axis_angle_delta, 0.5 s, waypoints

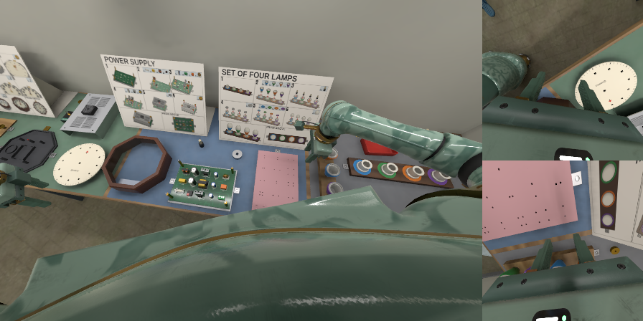R 344 -330 85, 1 4 -100, 94 -34 0, 41. L 371 591 111, 0 0 -100, 93 37 0, 66. Base. Camera 101 -13 629, 44 -9 -89, -21 -98 0

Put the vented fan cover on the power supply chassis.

right position: 3.8 -12.5 -0.2; rotation: -0.99 0.15 0.06 1.9
left position: 0.0 0.0 0.0
base: 0.0 0.0 0.0
